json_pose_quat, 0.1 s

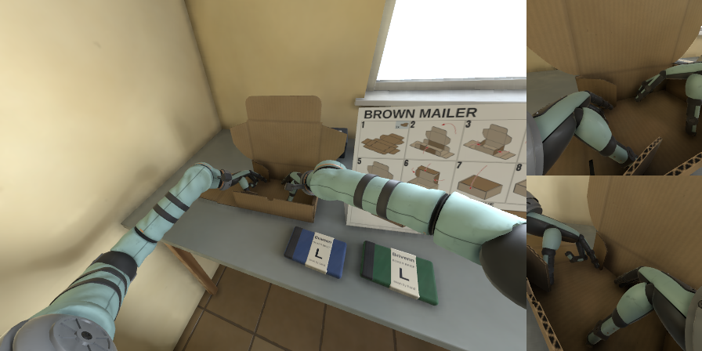R 588 224 15, -17 44 -88, 88 47 7, 81, tips 13 -11 103, 18 88 105, 3 91 105. L 572 312 15, 9 -69 -72, -99 -14 0, 59, tips 13 10 103, 13 -88 104, 5 -37 63. Base. Head 29 28. Camera 207 44 461, 63 42 -65, 46 -88 -12
{"right": {"position": [0.588, 0.224, 0.015], "rotation": [0.190, -0.491, -0.837, -0.152], "gripper": 0.081, "thumb": [0.013, -0.011, 0.103], "index": [0.018, 0.088, 0.105], "middle": [0.003, 0.091, 0.105]}, "left": {"position": [0.572, 0.312, 0.015], "rotation": [0.247, 0.700, -0.608, 0.282], "gripper": 0.059, "thumb": [0.013, 0.010, 0.103], "index": [0.013, -0.088, 0.104], "middle": [0.005, -0.037, 0.063]}, "base": [0.000, 0.000, 0.000], "head": [0.499, 0.480]}

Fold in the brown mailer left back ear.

{"right": {"position": [0.587, 0.223, -0.001], "rotation": [0.200, -0.499, -0.832, -0.137], "gripper": 0.072, "thumb": [0.012, -0.005, 0.105], "index": [0.018, 0.089, 0.104], "middle": [-0.006, 0.084, 0.108]}, "left": {"position": [0.576, 0.307, 0.013], "rotation": [0.251, 0.698, -0.604, 0.290], "gripper": 0.061, "thumb": [0.014, 0.011, 0.103], "index": [0.014, -0.088, 0.104], "middle": [0.006, -0.037, 0.062]}}
